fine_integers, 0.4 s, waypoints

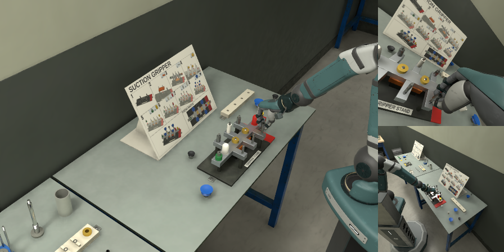R 205 -399 944, 2 -4 -100, 30 -95 5, 6, tips 15 35 124, 24 56 126, 6 56 125. Base. Camera 898 680 1906, -27 -74 -62, -95 31 5
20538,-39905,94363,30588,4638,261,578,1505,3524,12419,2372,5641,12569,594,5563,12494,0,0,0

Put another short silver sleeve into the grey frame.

20533,-39913,93284,30590,4639,262,0,1634,5004,11926,2169,4731,12242,565,4872,12138,13,-1,6
